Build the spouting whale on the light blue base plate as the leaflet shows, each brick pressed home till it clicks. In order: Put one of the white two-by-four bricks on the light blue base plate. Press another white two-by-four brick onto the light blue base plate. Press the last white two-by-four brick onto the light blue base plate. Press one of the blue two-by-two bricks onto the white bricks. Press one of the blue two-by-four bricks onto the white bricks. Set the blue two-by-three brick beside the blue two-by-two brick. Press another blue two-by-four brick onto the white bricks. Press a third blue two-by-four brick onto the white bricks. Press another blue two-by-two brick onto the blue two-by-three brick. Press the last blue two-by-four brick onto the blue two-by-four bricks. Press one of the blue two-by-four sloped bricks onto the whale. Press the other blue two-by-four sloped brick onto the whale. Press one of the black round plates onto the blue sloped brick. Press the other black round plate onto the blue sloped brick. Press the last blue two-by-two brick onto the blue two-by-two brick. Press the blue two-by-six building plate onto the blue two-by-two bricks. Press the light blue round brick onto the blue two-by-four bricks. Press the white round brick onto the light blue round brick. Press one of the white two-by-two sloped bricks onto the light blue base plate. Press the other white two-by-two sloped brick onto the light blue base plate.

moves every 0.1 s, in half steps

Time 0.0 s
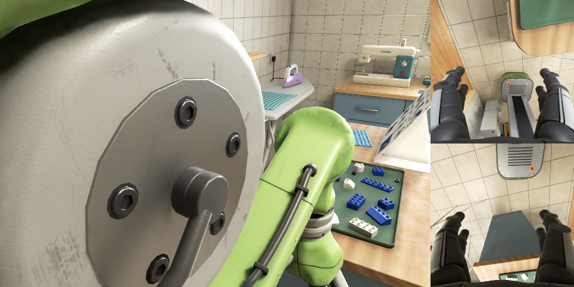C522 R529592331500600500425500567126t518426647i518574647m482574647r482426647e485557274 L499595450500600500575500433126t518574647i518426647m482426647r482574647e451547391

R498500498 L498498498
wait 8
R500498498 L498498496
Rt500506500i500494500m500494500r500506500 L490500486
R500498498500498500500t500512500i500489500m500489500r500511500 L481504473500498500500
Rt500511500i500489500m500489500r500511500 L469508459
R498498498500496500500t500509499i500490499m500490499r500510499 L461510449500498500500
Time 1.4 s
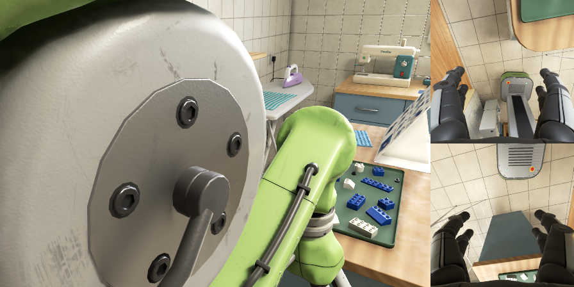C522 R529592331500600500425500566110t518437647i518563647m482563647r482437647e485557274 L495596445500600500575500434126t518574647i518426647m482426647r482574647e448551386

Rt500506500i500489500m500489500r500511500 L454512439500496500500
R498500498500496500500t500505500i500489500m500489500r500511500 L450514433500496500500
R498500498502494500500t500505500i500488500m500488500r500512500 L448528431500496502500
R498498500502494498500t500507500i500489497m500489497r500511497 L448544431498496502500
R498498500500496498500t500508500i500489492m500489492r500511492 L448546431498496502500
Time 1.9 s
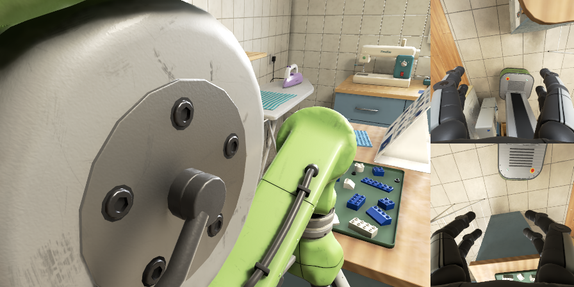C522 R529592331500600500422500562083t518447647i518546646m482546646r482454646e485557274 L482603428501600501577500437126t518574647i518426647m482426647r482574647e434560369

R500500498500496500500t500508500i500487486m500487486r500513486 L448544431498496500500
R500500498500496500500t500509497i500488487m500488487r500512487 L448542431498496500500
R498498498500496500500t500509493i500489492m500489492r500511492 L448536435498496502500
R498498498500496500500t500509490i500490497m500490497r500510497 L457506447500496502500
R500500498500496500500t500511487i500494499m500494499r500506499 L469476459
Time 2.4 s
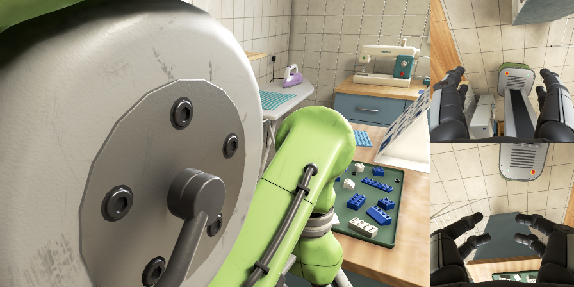C522 R529592331500600500419500559049t518462640i518527631m482527631r482473631e485557274 L468611410501600501580500440126t518574647i518426647m482426647r482574647e421567352

R500500500500494500500t500511491i500495500m500495500r500505500 L475462465
Rt500508495 L473466463498498502500
R498498498500496500500t500506499i500498500m500498500r500502500 L461484451498496502500e463482455
R498498498500494500500t500505500 L452504439498496500500e452494441
Rt500504500 L448512433500496500500e446500435
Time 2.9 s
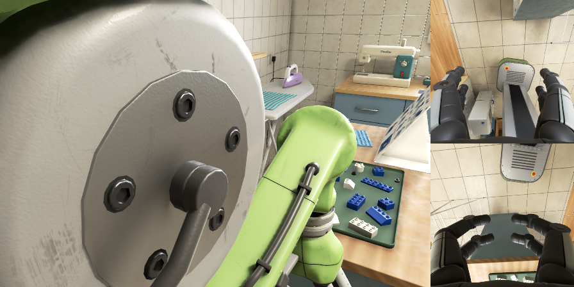C522 R529592331500600500417500555031t518475631i518522631m482522631r482478631e485556274 L459606398501600500581500442126t518574647i518426647m482426647r482574647e411563340

R498500498502496498500 L446514433e446506437
R500500498502496498500 L446514433498496502500e450516439
R500498500500496500500 L448514433498496502500e450522441
R500498500500496500500e502496502 L450514435498496500500e448518441
R500500500500496500500 L448514435498496500500e448516441
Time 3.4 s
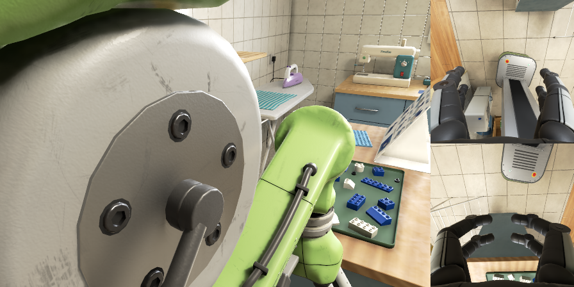C522 R529592331500600500415500552029t518478631i518522631m482522631r482478631e485557274 L444609379501600501583500445126t518574647i518426647m482426647r482574647e396567322

R500500500500496500500e500500500 L450514439498496502500e451514445
L457514447e455508453
Re500500500 L467510459500498502500e465500463
L477508469
L488504486498498500500
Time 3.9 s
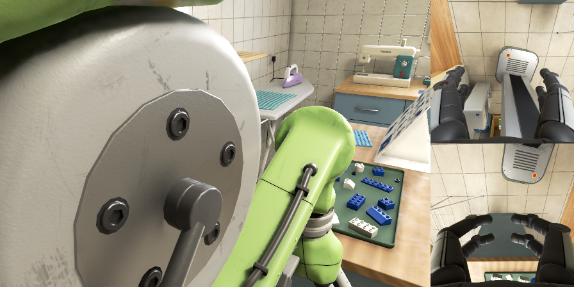C522 R529592331500600500414500550028t518478631i518522631m482522631r482478631e485557275 L433612366500600501585500447126t518574647i518426647m482426647r482574647e384568310

L496502496
R500500500
L500502500500500502500
hold
L500500500
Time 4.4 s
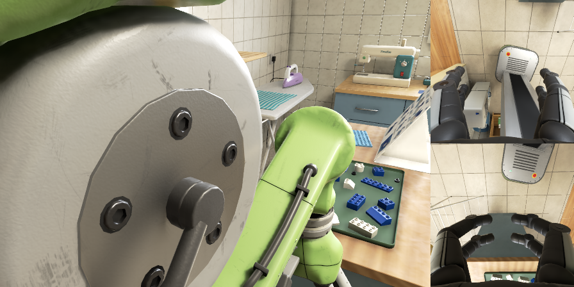C522 R529592331500600500414500550028t518478631i518522631m482522631r482478631e485557274 L433612366500600500585500447126t518574647i518426647m482426647r482574647e384568309

hold
B503502500
B508506501
B515511502
B521515502
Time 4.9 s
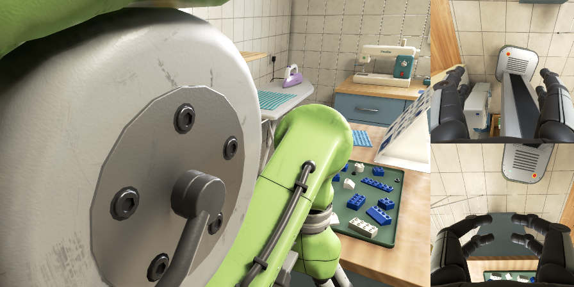C522 R529592333500600501414500550028t518478631i518522631m482522631r482478631e485557279 L433612368500600501585500448126t518574647i518426647m482426647r482574647e384568313

B527520503
B532524504
B536527504
B540530504
B545533505
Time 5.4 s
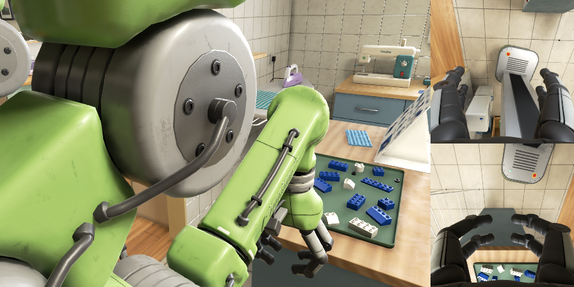C522 R531592359500600500413500549028t518478631i518522631m482522631r482478631e488557302 L434612392500600500586500449126t518574647i518426647m482426647r482574647e386568335

B548535505
B551538506
B554540506
B555541506
B557542506
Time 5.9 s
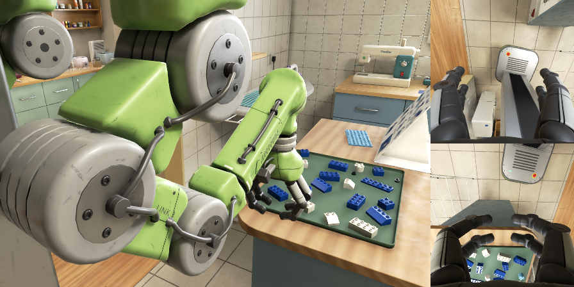C522 R532592397500600500412500547028t518478631i518522631m482522631r482478631e491557338 L435612428500600500587500451126t518574647i518426647m482426647r482574647e388568369

B557542506
B557542506
B556541506
B555540506
B552539506
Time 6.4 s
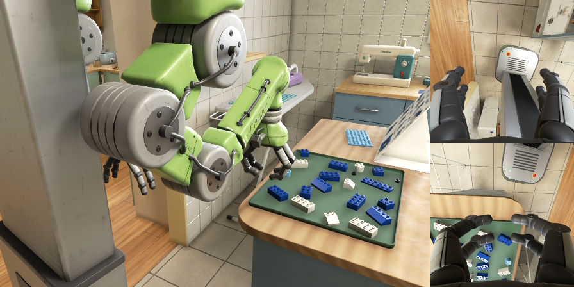C522 R533592438500600500411500545028t518478631i518522631m482522631r482478631e493557378 L435612466500600500588500453126t518574647i518426647m482426647r482574647e390568407

B550538506
B547535505
B543532505
B538528504
B534525504
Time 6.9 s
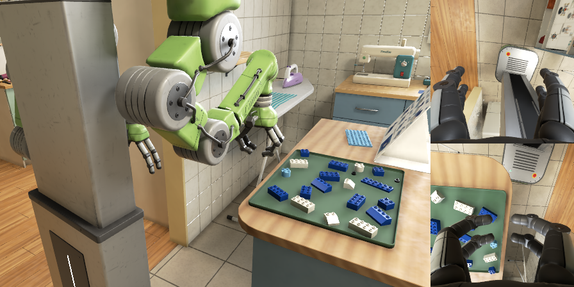C522 R533592471500600500410500543028t518478631i518522631m482522631r482478631e494557410 L435612498500600500589500455126t518574647i518426647m482426647r482574647e391568437

B529521503
B524517503
B518513502
B512509501
B506505500
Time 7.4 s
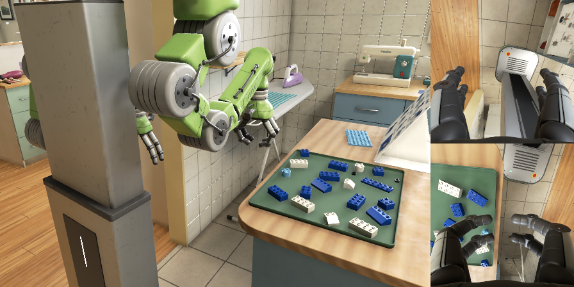C522 R533592487500600500409500542028t518478631i518522631m482522631r482478631e494557425 L434612512500600500589500455126t518574647i518426647m482426647r482574647e391568451

B504502501
B508503501
B516506502
B526509503
B534512504
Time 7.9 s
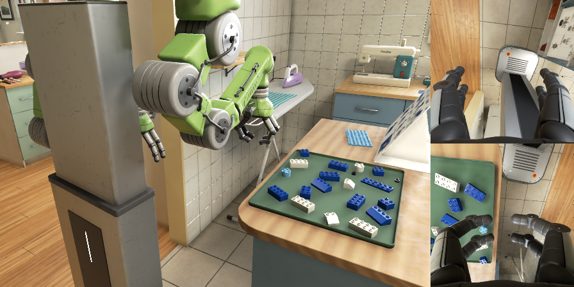C522 R534592492500600501409500542028t518478631i518522631m482522631r482478631e497557433 L435612517500600501590500456126t518574647i518426647m482426647r482574647e393568458

B541515504
B547518505
B552520505
B557521506
B560522506
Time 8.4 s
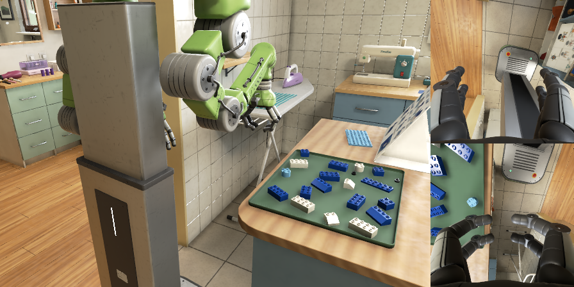C522 R541592522500600501408500540028t518478631i518522631m482522631r482478631e504557461 L442612546500600500591500458126t518574647i518426647m482426647r482574647e400568485

B561522507
B563523507
B563523507
B561523506
B558522506
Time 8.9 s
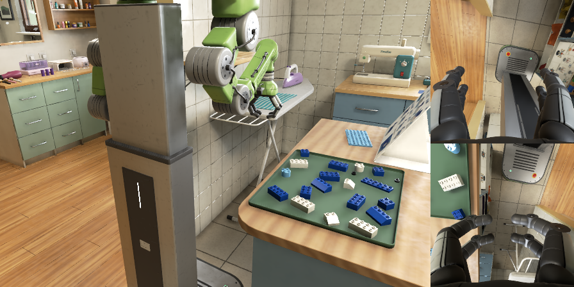C522 R550592561500600500407500538028t518478631i518522631m482522631r482478631e514557498 L450612581500600500592500460126t518574647i518426647m482426647r482574647e409568518

B555520506
B550518506
B545516505
B538514504
B531512503
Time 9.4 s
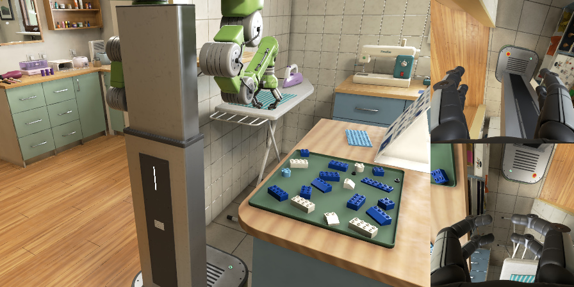C522 R555592590500600500407500536028t518478631i518522631m482522631r482478631e521557526 L455612609500600500592500462126t518574647i518426647m482426647r482574647e416568545

B523509502
B514505502
B506502501
hold
hold
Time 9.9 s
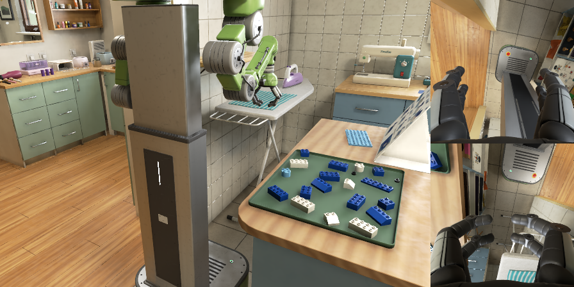C522 R556592598500600500406500535028t518478631i518522631m482522631r482478631e522557534 L456612616500600500593500462126t518574647i518426647m482426647r482574647e417568552

hold
hold
hold
hold
hold
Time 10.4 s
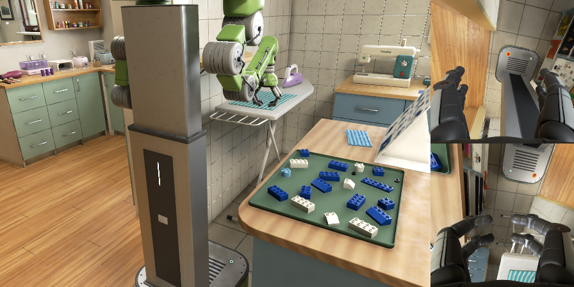C522 R556592597500600500406500535028t518478631i518522631m482522631r482478631e522557534 L456612616500600500593500462126t518574647i518426647m482426647r482574647e417568552

hold
R514512510500506500500
R531526527500514500500
R551540541500520500500
R569550548500526500500e537532557
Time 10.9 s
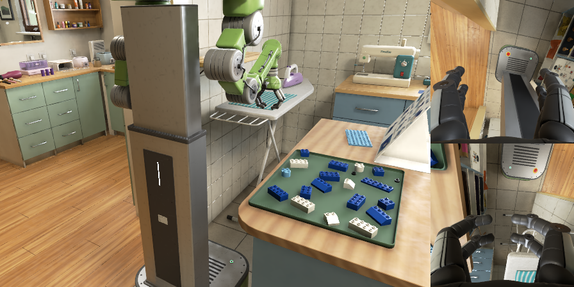C522 R563597602500600500410500544028t518478631i518522631m482522631r482478631e526562541 L456612615500600500593500462126t518574647i518426647m482426647r482574647e417568552

R583552540500528500500e539522553
R593548524502528498500
R598540503502530498500e539512531
R600534483502530498500
R595530462502530496500
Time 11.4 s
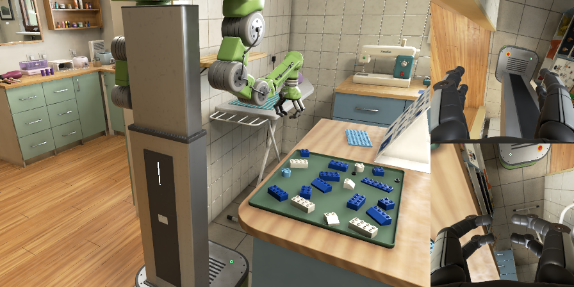C522 R588610607499600500425499567028t518478631i518522631m482522631r482478631e538566552 L456612616500600500593500462126t518574647i518426647m482426647r482574647e417568552

R587526444502528496500
R574520426500528498500
R560514412500530498500
R543510401500530498500
R529508393500528498500
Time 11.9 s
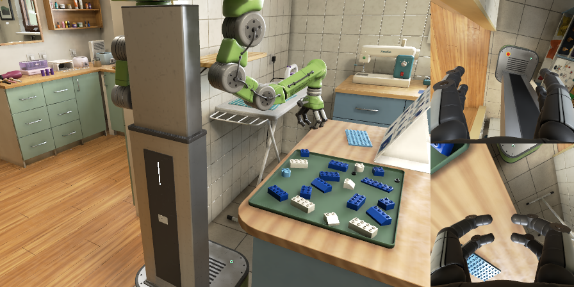C522 R607615586500600501446499584028t518478631i518522631m482522631r482478631e542569548 L456612616500600500593500462126t518574647i518426647m482426647r482574647e417568552

R513506390498528498500
R499506392498528500500
R485506394498528500500
R473504397498530500500
R461502401498530500500e444496481
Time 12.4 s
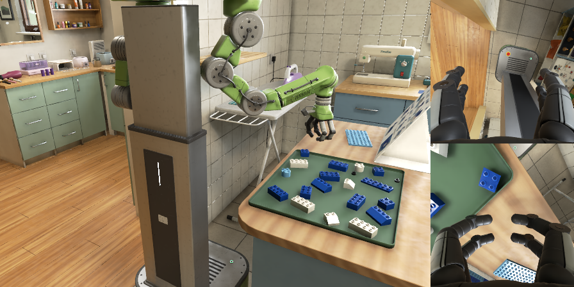C522 R607617560500600501468499595028t518478631i518522631m482522631r482478631e532571540 L456612615500600500593500462126t518574647i518426647m482426647r482574647e417568552

R448502405498528500500e436494486
R438502412498528500500e432496494
R430506418498528502500e430502502
R424512426498530502500
R424518434498528502500
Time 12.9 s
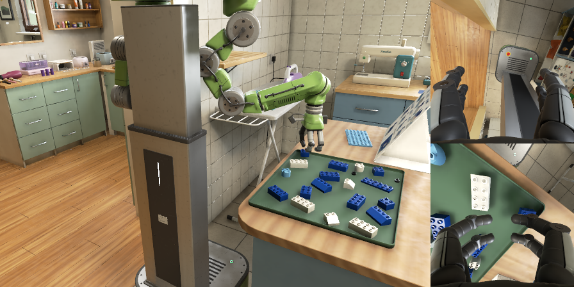C522 R589619533501600501498499600028t518478631i518522631m482522631r482478631e514571540 L456612615500600500593500462126t518574647i518426647m482426647r482574647e417568552

R437518450498522502500
R453516467498516502500e463510519 Le500498500
R474510483
R492504494498504500500
hold
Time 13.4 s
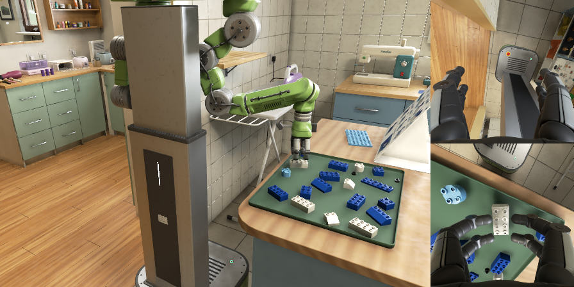C522 R579622525501600500511500599028t518478631i518522631m482522631r482478631e505572544 L456612615500600500593500462126t518574647i518426647m482426647r482574647e417568552

hold
R500510498
R500518496
R500518496
R500514498
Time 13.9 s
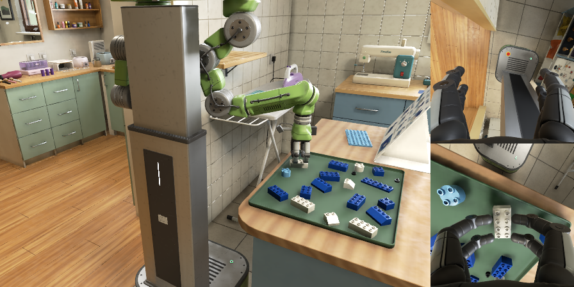C522 R579625524500600500512500599028t518478631i518522631m482522631r482478631e505573544 L456612615500600500593500462126t518574647i518426647m482426647r482574647e417568552

R500510500
R500506500t500502500i500497500m500497500r500503500
R500504502t500508500i500491500m500491500r500509500
Rt500503499i500499499m500499499r500501499
R498502500t500502498i500496498m500496498r500504498
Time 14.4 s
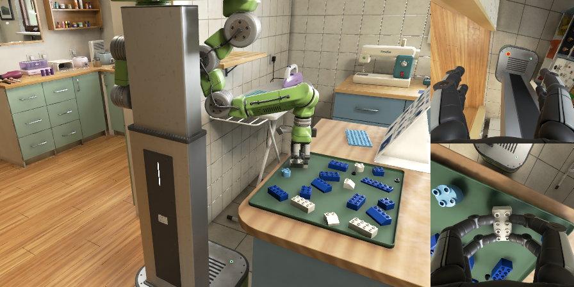C522 R579626524501600500511500599020t518482631i518518631m482518631r482483631e505574544 L456612615500600500593500462126t518574647i518426647m482426647r482574647e417568552

Rt500503498i500494497m500494497r500505497
Ri500494498m500495498
Rm500494498r500506498
R500498500t500504498i500493497m500493497r500507497
R500484500i500492497m500492497r500508497
R504468504t500505497i500492496m500492496r500509496
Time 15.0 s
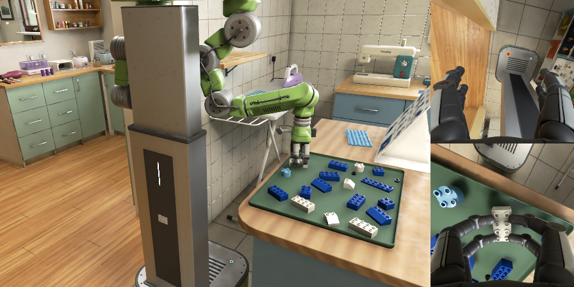C522 R579625524500600500512500599019t518482630i518517630m482517630r482482630e505574544 L456612615500600500593500462126t518574647i518426647m482426647r482574647e417568552

R522464517500502500500
R543470531t500506497i500490495m500490495r500510495
R565478548500504500500
R581486558
R586490562502504500500r500511495
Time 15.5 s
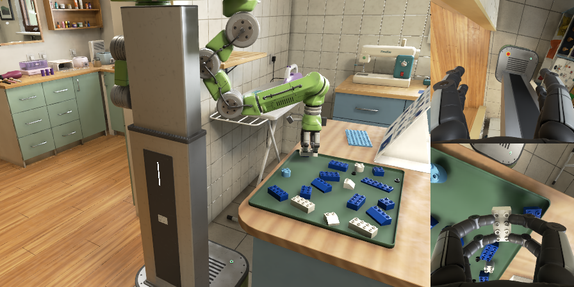C522 R592618534500600499514501599019t518482630i518517630m482517630r482483630e517574539 L456612615500600500593500462126t518574647i518426647m482426647r482574647e417568552

R586492564502506500500t500508496i500488494m500488494r500513494
R584494564t500509495i500487493m500487493r500514492
R584496564502504498500i500486492m500487493
R582498562502504498500
R584498562500504498500
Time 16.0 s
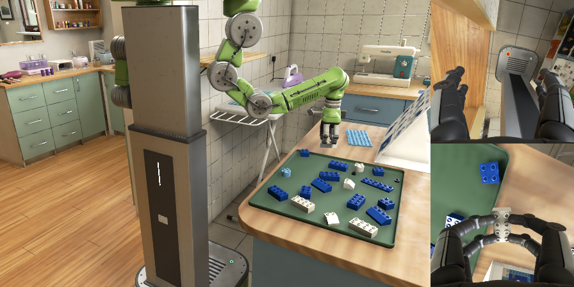C522 R613617550500600500518500598019t518482630i518517630m482516630r482483630e542574541 L456612615500600500593500462126t518574647i518426647m482426647r482574647e417568552

R584500562500504498500
R584500562502504498500
R584502562502504498500
R584504562502504498500
R584508562502506498500
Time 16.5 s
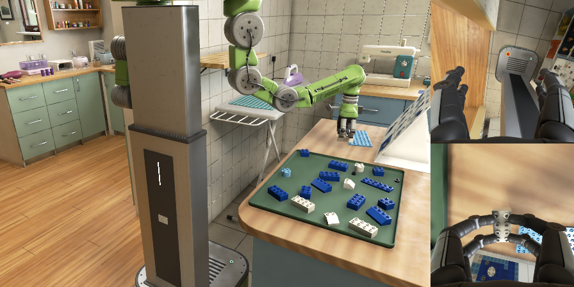C522 R639618569499600500522500597019t518482630i518517630m482516630r482483630e566570550 L456612615500600500593500462126t518574647i518426647m482426647r482574647e417568552

R582510560e575460536
R577514556500504496500
R571516552502504496500
R555518539502504496500
R537516527502504496500
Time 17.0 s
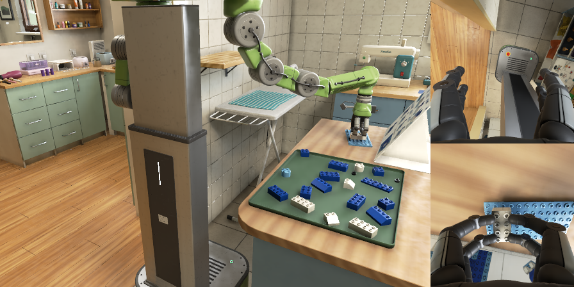C522 R657622583499600500526501597019t518482630i518517630m482516630r482483630e586558559 L456612616500600500593500462126t518574647i518426647m482426647r482574647e417568552

R518510510
hold
R498498498
hold
hold
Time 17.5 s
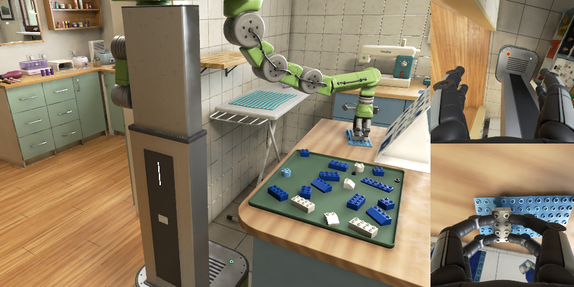C522 R661624585500600500527500596019t518482630i518517630m482516630r482483630e588556560 L456612615500600500593500462126t518574647i518426647m482426647r482574647e417568552

R498500496
R496502494
R496504494
R496504496
R496502500
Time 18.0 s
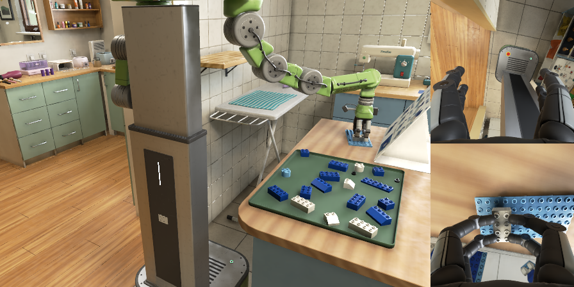C522 R661625585500600501527499596019t518482630i518517630m482516630r482483630e588557560 L456612615500600500593500462126t518574647i518426647m482426647r482574647e417568552

R496504502
R496504500
R496504496
hold
R498506498
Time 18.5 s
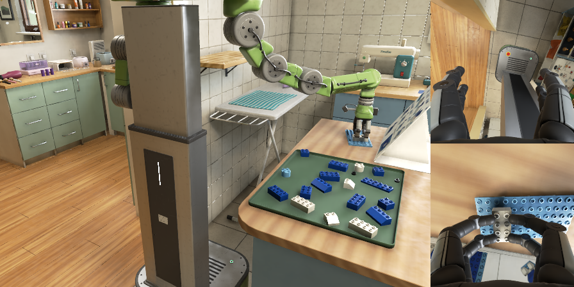C522 R661625585500600501527499596019t518482630i518518630m482516630r482483630e588557560 L456612616500600500593500462126t518574647i518426647m482426647r482574647e417568552

R498516500
R496526500
R496534500
R496546500
R496556498
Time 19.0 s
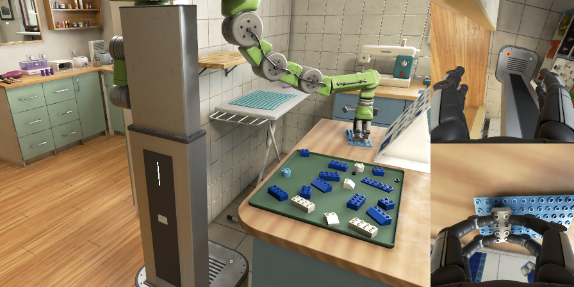C522 R661625585501600501527499596020t518481629i518517628m482516629r482483629e589556560 L455612615500600500593500462126t518574647i518426647m482426647r482574647e417568552

R494562498
R496564498
R496560498
R494536498
R494510498
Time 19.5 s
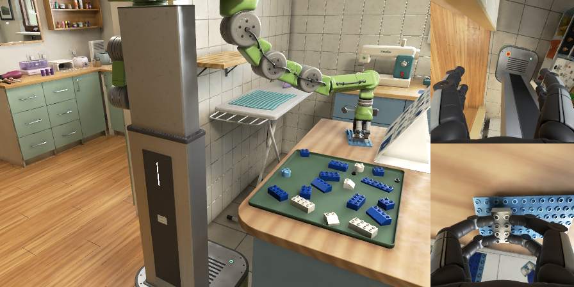C522 R661626585502600501527499596020t518481627i518518628m482516628r482483628e589556560 L455612615500600500593500462126t518574647i518426647m482426647r482574647e417568552

R494506498
R494506500
hold
hold
R494506500t500507497i500489495m500490495r500510495
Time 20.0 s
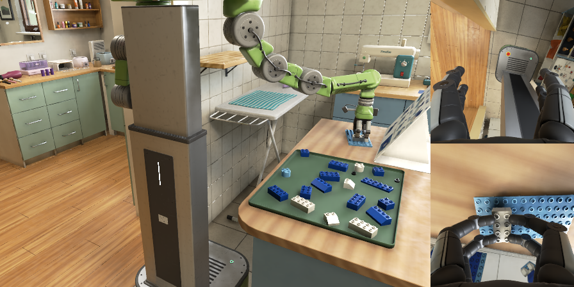C522 R661625585501600501527499596020t518482629i518518629m482516629r482483629e588557560 L456612615500600500593500462126t518574647i518426647m482426647r482574647e417568552

R496504498t500502499i500496498m500496498r500504498
Rt500499500i500501500m500501500r500499500
Rt500498500r500498500
Rt500497500i500502500m500502500r500497500
Rt500497500i500503500m500503500
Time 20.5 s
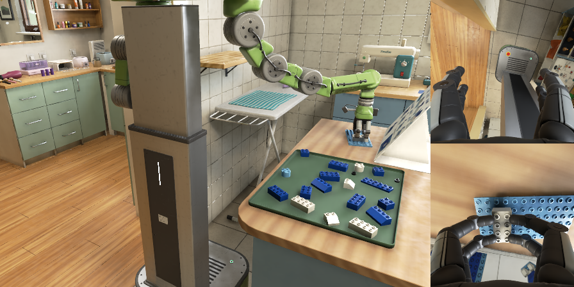C522 R661625585501600501527499596022t518480629i518519629m482517629r482482629e588557560 L456612616500600500593500462126t518574647i518426647m482426647r482574647e417568552

R496502500
R498498500i500502501r500498501
R500496500t500504502i500500502m500499502r500500502
R500496500t500506502i500493502m500497502r500503502
R498498500t500501501i500494501m500496501
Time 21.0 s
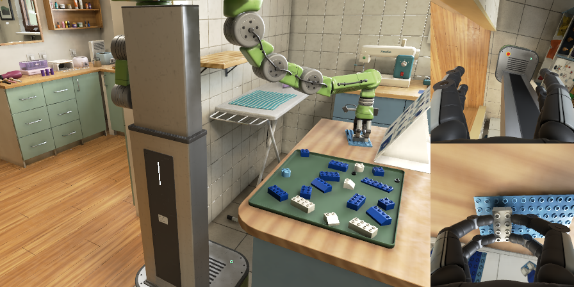C522 R662625585500600500527499596025t518480630i518521630m482519630r482481630e588556560 L456612616500600500593500462126t518574647i518426647m482426647r482574647e417568552

Ri500501500m500495500r500505500
Rm500495500r500500499
Rt500504498i500494497m500495497r500505497
Rt500505498i500490496m500494496r500507497
Rt500505498m500494496r500508496
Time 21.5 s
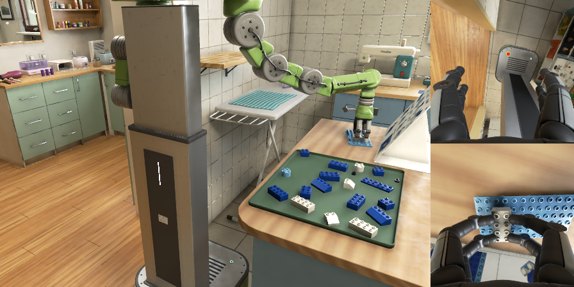C522 R661625585500600500527499596020t518481630i518517630m482516631r482483630e588556560 L456612616500600500593500462126t518574647i518426647m482426647r482574647e417568552

R496490498t500505498i500492497m500492496r500509496
R494482498m500491496
R496484500t500506497i500491496m500490495r500510495
Rt500507497i500490496r500511495
Rt500507496i500489495m500489494r500512494
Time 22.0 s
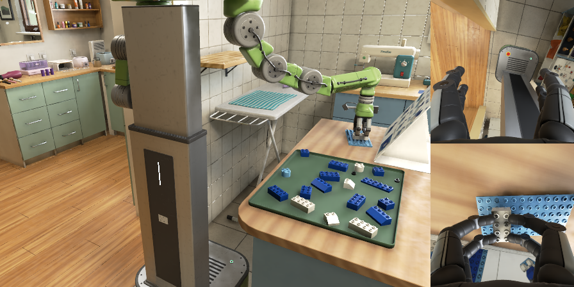C522 R661623585500600500527499596019t518482630i518517630m482516631r482483630e588557560 L456612616500600500593500462126t518574647i518426647m482426647r482574647e417568552

Rt500508496i500488494m500488493r500513494
hold
Rt500509495i500486493m500486492r500514493
R496496498
hold
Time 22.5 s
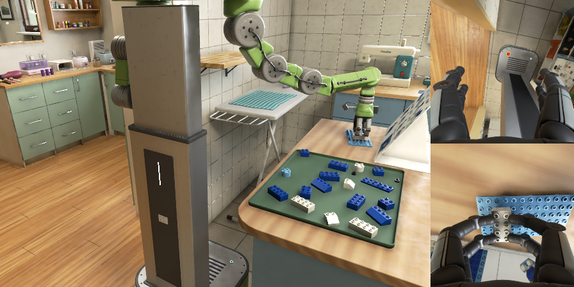C522 R661623585500600500527500596019t518482631i518517630m482516631r482483631e588557560 L456612616500600500593500462126t518574647i518426647m482426647r482574647e417568552

hold
hold
R496502500
R494508500
R494510500
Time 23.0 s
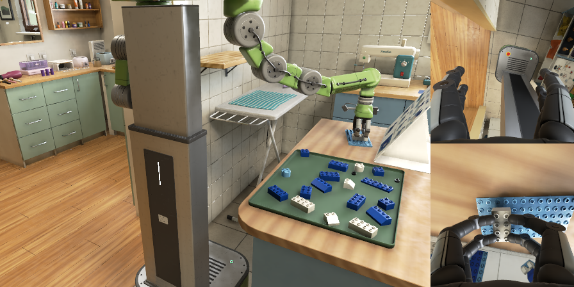C522 R661624585500600500527500596019t518482631i518517630m482516631r482483631e587557560 L456612616500600500593500462126t518574647i518426647m482426647r482574647e417568552

R496506500
R496502500
R496500502
R496500500
R496500496
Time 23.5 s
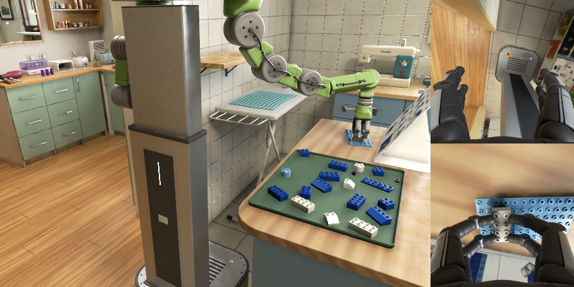C522 R660625585500600500527499596019t518482631i518517630m482516631r482483631e587558560 L456612615500600500593500462126t518574647i518426647m482426647r482574647e417568552

R498500496
R500500498
R500500500
hold
R498502502
R496504500
R496512500
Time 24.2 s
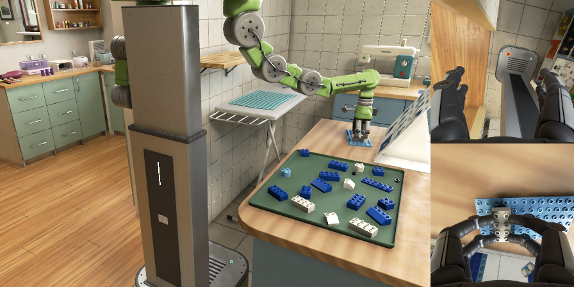C522 R660625585501600501527499596019t518482630i518517630m482516631r482483630e587557560 L456612615500600500593500462126t518574647i518426647m482426647r482574647e417568552

R496522498i500485492r500515492
R496532498
R498542498
R496548498
R496556498
